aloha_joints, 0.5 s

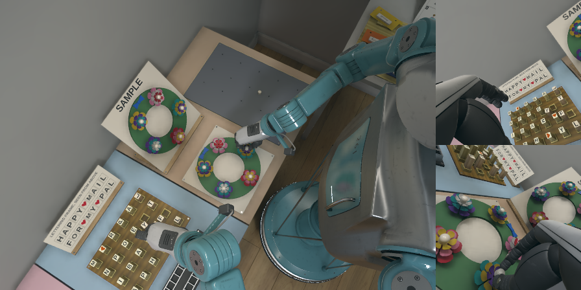R joints 15 29 -52 119 2 -74 44, 370 -92 52, 0 1 -100, 97 26 0, 2, tips 16 34 124, 16 58 126, 6 44 71. L joints 64 57 -51 124 52 -90 55, 473 250 303, 0 0 -100, -100 0 0, 96, tips 15 12 123, 21 -106 124, 4 -106 125. Torso joints 390. Base. Camera 344 286 1092, 11 -33 -94, -97 -25 -2
[1.116, 0.987, -0.888, 2.159, 0.906, -1.563, 0.960, 1.00, 0.015, 0.012, 0.123, 0.021, -0.106, 0.124, 0.004, -0.106, 0.125, 0.265, 0.498, -0.901, 2.073, 0.031, -1.292, 0.775, 0.02, 0.016, 0.034, 0.124, 0.016, 0.058, 0.126, 0.006, 0.044, 0.071, 0.390, 0.000, 0.000, 0.000]

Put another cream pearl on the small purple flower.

[1.116, 0.987, -0.888, 2.159, 0.906, -1.563, 0.960, 1.00, 0.015, 0.012, 0.123, 0.021, -0.106, 0.124, 0.004, -0.106, 0.125, 0.260, 0.498, -0.902, 2.055, 0.026, -1.272, 0.776, 0.00, 0.016, 0.036, 0.124, 0.017, 0.055, 0.125, 0.006, 0.044, 0.071, 0.390, 0.000, 0.000, 0.000]
